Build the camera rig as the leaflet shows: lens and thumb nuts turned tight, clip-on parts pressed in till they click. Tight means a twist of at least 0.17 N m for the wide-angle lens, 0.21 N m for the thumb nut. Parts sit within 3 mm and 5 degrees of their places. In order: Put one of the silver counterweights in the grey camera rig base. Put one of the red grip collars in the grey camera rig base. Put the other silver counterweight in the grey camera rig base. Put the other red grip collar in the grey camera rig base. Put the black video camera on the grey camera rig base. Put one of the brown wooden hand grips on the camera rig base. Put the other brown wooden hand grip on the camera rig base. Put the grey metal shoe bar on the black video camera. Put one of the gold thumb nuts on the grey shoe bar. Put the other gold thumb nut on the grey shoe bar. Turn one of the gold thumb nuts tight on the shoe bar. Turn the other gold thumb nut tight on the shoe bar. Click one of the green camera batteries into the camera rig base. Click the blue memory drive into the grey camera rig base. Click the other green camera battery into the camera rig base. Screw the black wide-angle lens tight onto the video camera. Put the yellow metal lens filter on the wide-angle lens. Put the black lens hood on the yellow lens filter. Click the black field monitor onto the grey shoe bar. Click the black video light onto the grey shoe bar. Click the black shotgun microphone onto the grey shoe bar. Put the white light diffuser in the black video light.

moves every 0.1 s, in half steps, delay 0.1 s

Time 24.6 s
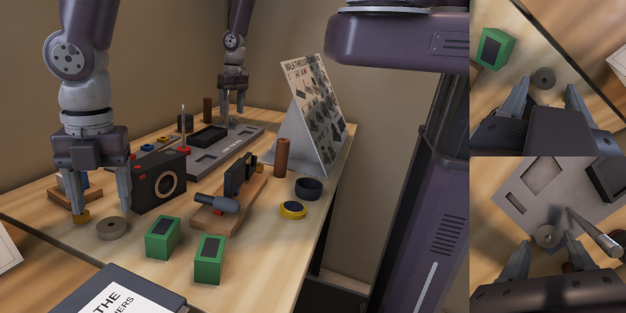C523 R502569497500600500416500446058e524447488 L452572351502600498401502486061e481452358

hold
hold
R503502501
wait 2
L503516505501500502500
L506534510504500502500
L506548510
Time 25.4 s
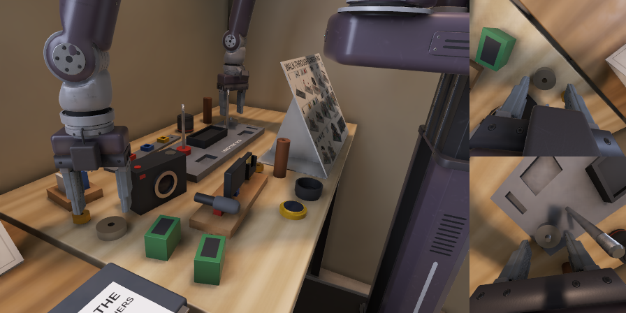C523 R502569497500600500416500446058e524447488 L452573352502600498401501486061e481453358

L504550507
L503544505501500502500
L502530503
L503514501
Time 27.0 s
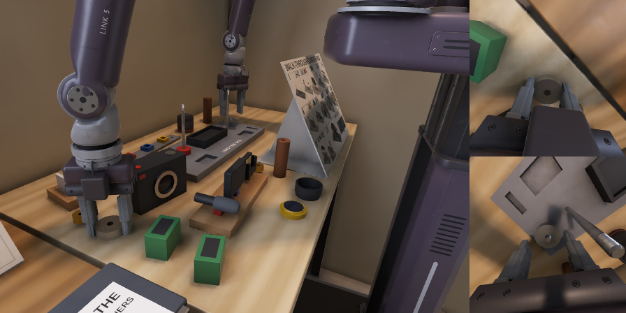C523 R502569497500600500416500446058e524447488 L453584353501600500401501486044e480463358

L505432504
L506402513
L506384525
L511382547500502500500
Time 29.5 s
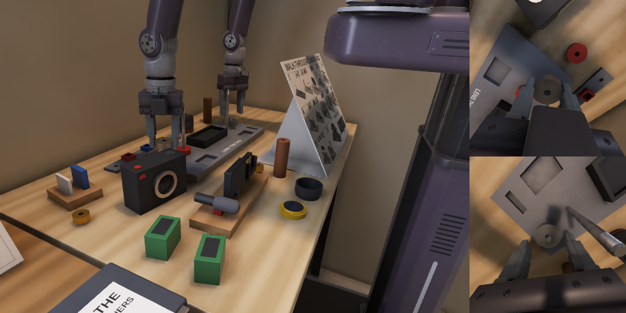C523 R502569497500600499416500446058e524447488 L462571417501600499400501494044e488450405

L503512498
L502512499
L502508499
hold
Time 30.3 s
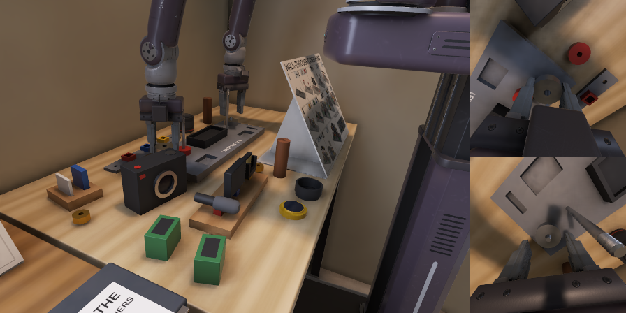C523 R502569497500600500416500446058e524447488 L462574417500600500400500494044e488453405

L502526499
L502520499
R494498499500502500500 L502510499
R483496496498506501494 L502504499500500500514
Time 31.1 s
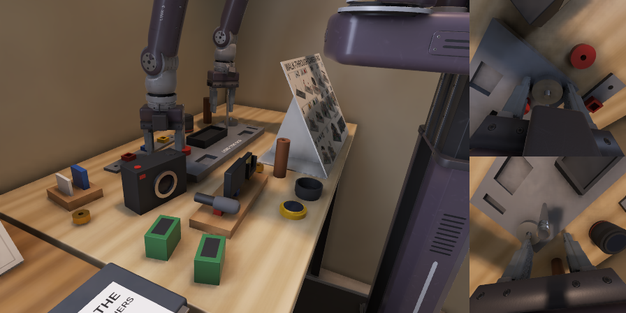C523 R491566494498600497411497455052e522447486 L462579417500600500400500494058e487458405

R385484449488538510500 L502492499
R386486439488540510500 L502480499
R389488428486544511500 L503452501
R397488419483546511500 L504428495500502500500
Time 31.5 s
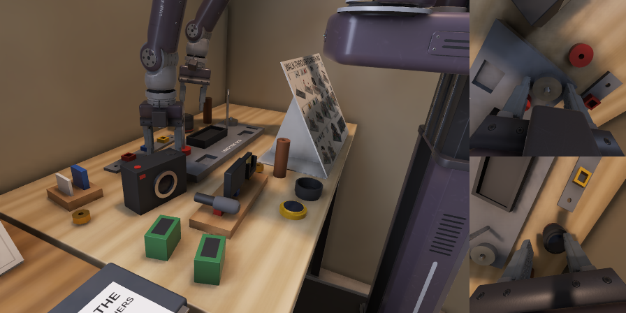C523 R466563483490599491402489483052e517453479 L462576417500600500400500494058e487456405

R410490406480548510500 L510420475500512500500
R423492393479548511500 L518428446500524500500
R439496380476548510500 L526450410499540498500
R454498375475548509500 L532474383497552499500
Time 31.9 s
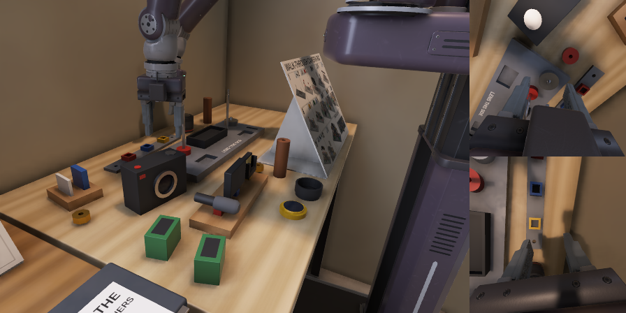C523 R447561462479596483404483520052e513462469 L464559410499600500400499506058e490440400

R472502369474546507500 L536486369497558499500
R488506368474544504500 L537492371497556499500
R505510369474542504500 L534496384497550499500
R518514371473538503500 L530498405499542498500
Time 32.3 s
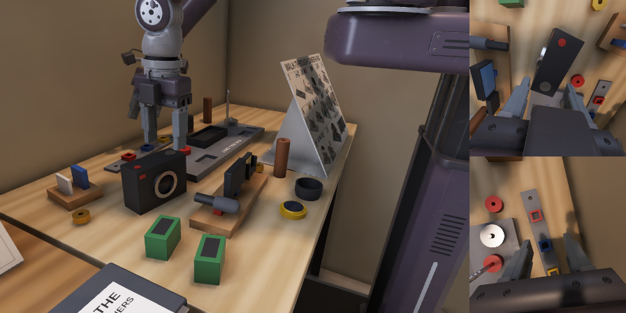C523 R442562434469592475417486554052e513465455 L471556383499600500411500545058e490432383

R527518377475534502500 L520498438499530498500
R533522387479530501500 L512500466497516499500
R533528406481524500500 L507502484497508499500
R528530428486518500500
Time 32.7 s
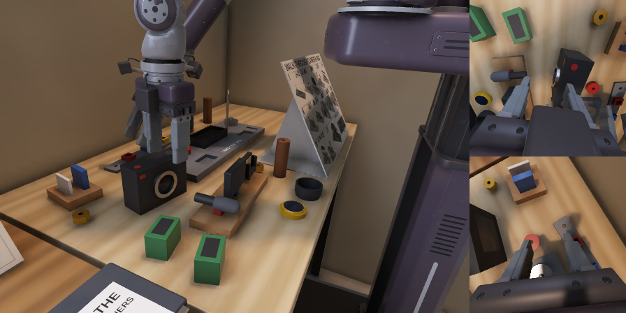C523 R447566409461587469432496573052e516466441 L474556371500600500421500561058e490431372

R522524456491512501500
R512516478496506500500
R506508491
hold
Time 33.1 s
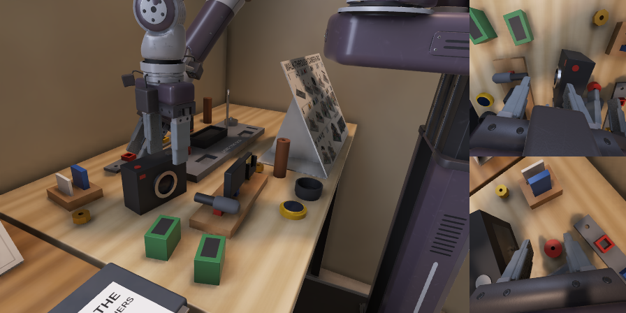C523 R450570400459585467438500579052e519470435 L474556371500600499421500562058e490431372

hold
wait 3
L502500503
R504500502
hold
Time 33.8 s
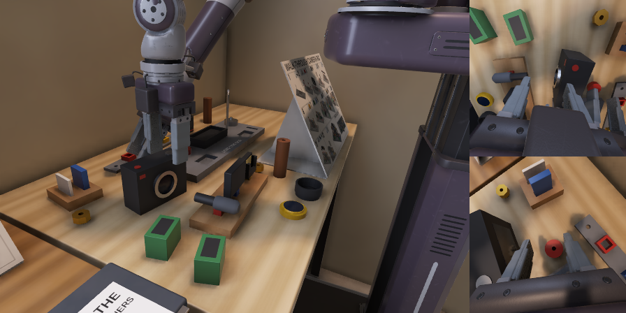C523 R450570400459585467438500579052e519471435 L474556371500600499421501562058e490431372

hold
hold
R502516506
R499532510498500501500
R498542508
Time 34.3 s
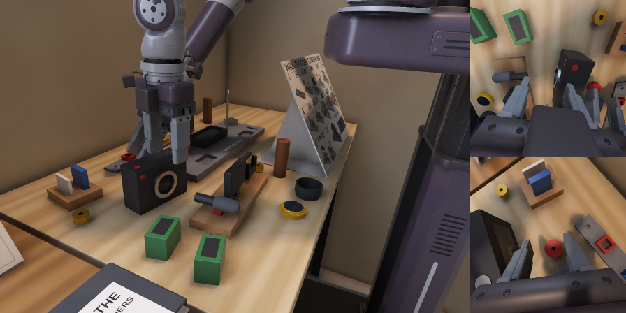C523 R450571401459585467438500578052e519472435 L474556371500600499421501562058e490431372

R500546507e498524501 Le491494501
R502540503
R501530502
R501516502
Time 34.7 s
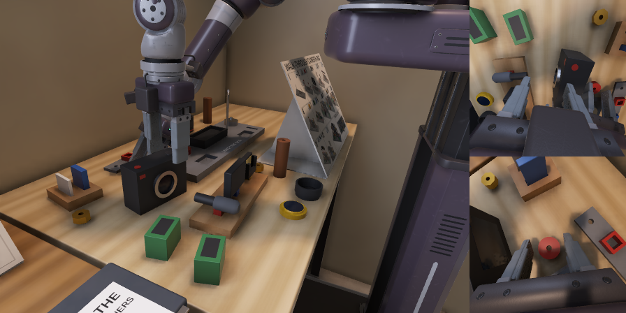C523 R450580402459585467438501578052e518480436 L474556371500600499421501562058e489430372

R503504501500500500460
R503500501500500500460
R503500501500500500465
hold
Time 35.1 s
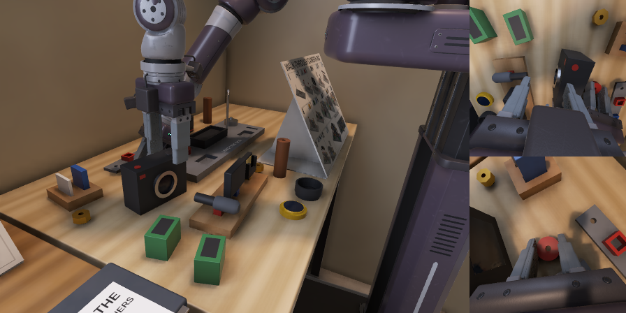C523 R450582402459585467438501578034e518482436 L474556371500600499421500562058e489430372

hold
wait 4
R504494502
R504486502
R503464501
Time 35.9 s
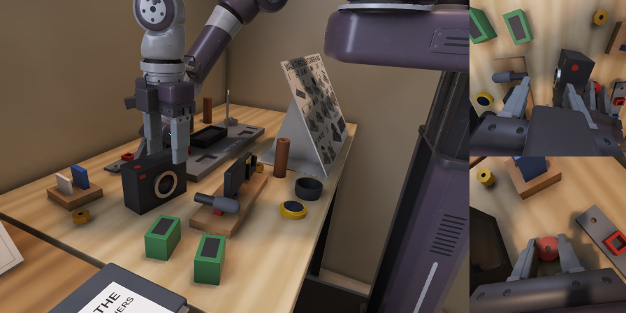C523 R450581402459585467438501578034e518482436 L474556371500600499421501562058e489430372

R504440502
R509412511
R518394524500496500500e520396520 Le503496498
R529388543500494500500
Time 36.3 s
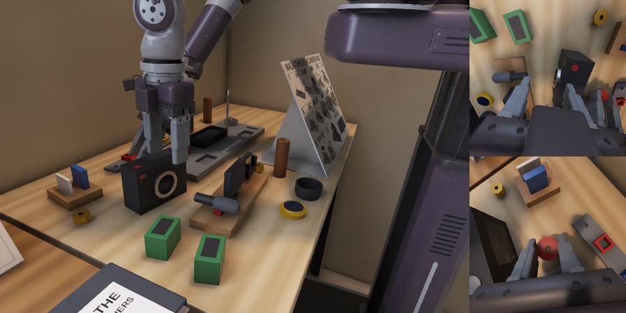C523 R450569403459585467438501579034e517469436 L474556371500600499421501562058e489430372

R543396560501492497500
R551408577501488497500
R556420590501486497500
R562438598501486497500
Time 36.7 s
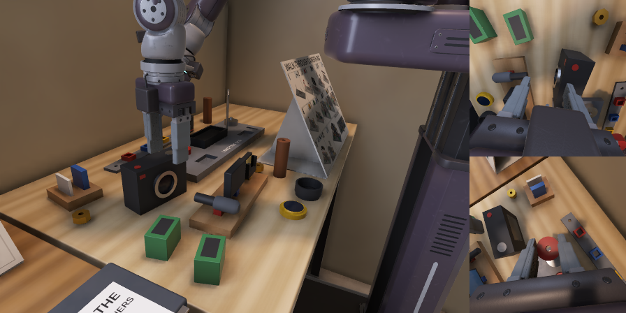C523 R457547414460585464433500575034e525447445 L474556371500600499421501562058e489430372

R567452602502484496500
R570462607502484499500
R571474609502484499500
R570484612501482497500
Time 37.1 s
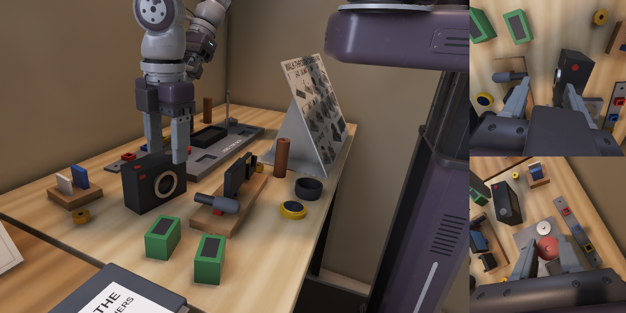C523 R470535436465585461426500567034e534432459 L474556371500600499421501562058e489430372

R570492612501482497500
R571500613501484497500
R571506613500484500500
R570512612500484500500
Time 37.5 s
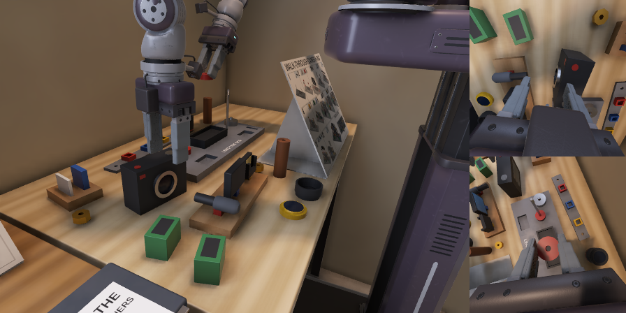C523 R484532459470585457418501558034e541427474 L474556371500600499421501562058e489430372

R566518605499484498500
R555524588501486497500
R545528568502490499500
R529526543502494499500
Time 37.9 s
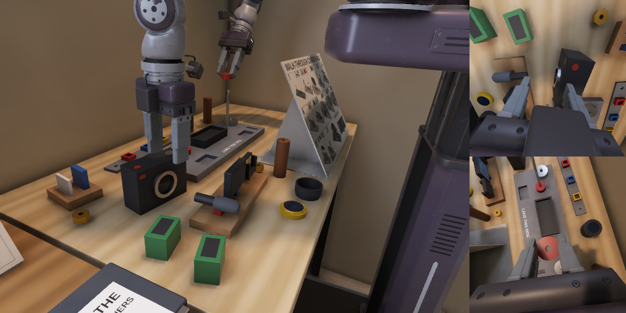C523 R498535480475584452412501548034e545430488 L474556372500600499421501562058e489430372

R516518521500496500500
R507510507
hold
hold
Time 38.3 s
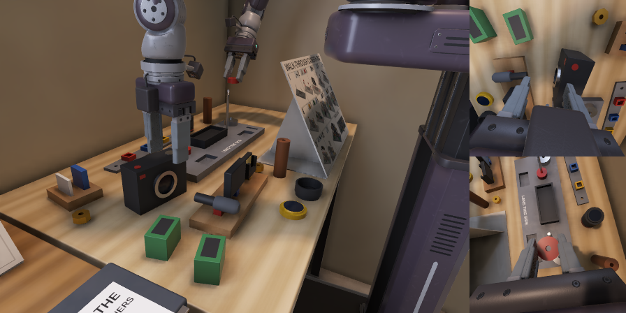C523 R501539486476584451411501545034e546433493 L474556372500600499421501562058e489430372

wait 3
R502502499
hold
R502502499
hold
hold
R492504484
R484510470
R484514470503500501500
